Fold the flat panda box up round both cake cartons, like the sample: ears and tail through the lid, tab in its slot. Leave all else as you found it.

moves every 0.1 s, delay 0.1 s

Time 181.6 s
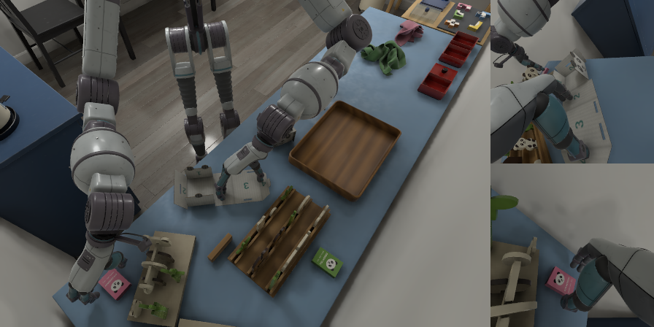C556 R403692288492600506438500422070t521513653i530603654m506603655e381650413 L492700362507597476592503538115t523511651i530379656m506370654e584637468

hold
hold
hold
hold
hold
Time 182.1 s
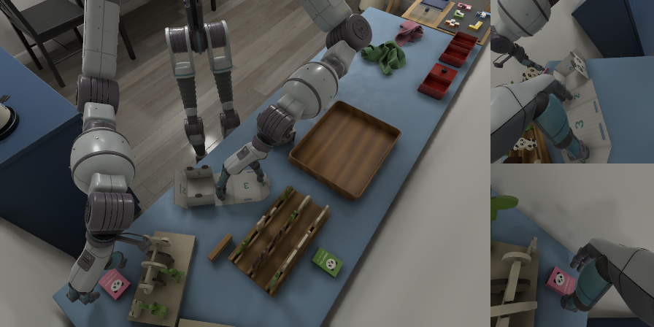C556 R403692288492600506438500422070t521513653i530603654m506603655e381650413 L492700362507597476592503538115t523511651i530379656m506370654e584637468

hold
hold
hold
hold
hold
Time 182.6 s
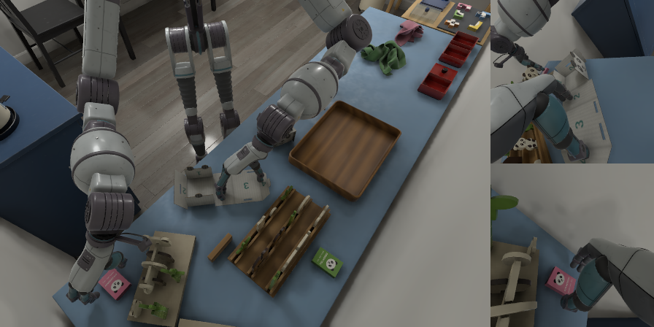C556 R403692288492600506438500422070t521513653i530603654m506603655e381650413 L492700362507597476592503538115t523511651i530379656m506370654e584637468

hold
hold
hold
hold
hold
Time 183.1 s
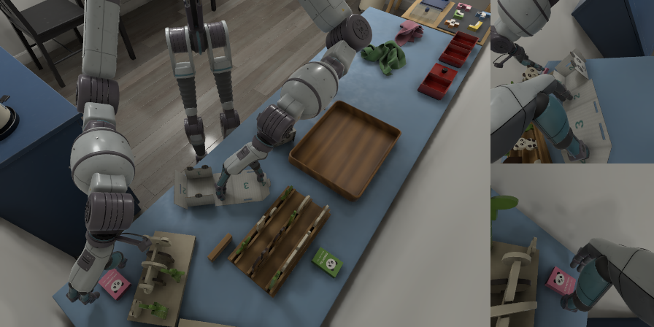C556 R403692288492600506438500422070t521513653i530603654m506603655e381650413 L492700362507597476592503538115t523511651i530379656m506370654e584637468

hold
hold
hold
hold
hold
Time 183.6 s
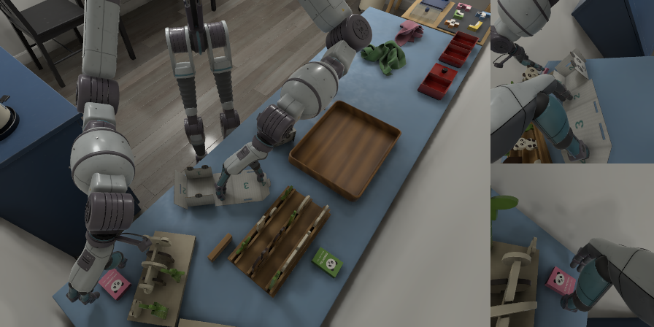C556 R403692288492600506438500422070t521513653i530603654m506603655e381650413 L492700362507597476592503538115t523511651i530379656m506370654e584637468

hold
hold
Li499504501
hold
hold
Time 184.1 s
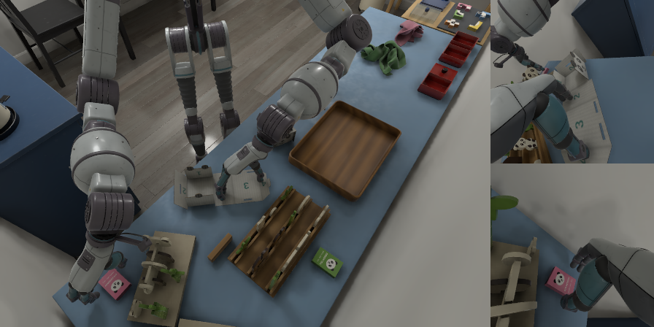C556 R403692288492600506438500422070t521513653i530603654m506603655e381650413 L492700362507597477592503538115t523510651i529379656m506370654e584637468

Li500503500
Li500502500
hold
hold
hold
